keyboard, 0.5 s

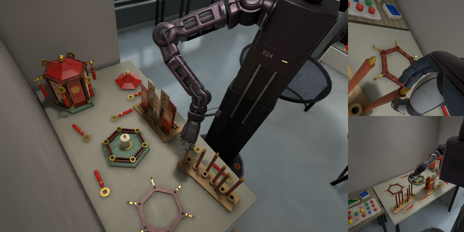R 152 711 414, 0 100 0, -29 0 -96, 24, tips 13 21 105, 20 58 105, 5 57 105, -8 34 56, -18 33 50. Base. Camera 910, 10 78 61, 99 -12 0

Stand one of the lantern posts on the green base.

> f5 x19 thumb 0 8 0 index 0 -8 0 middle 0 -8 0
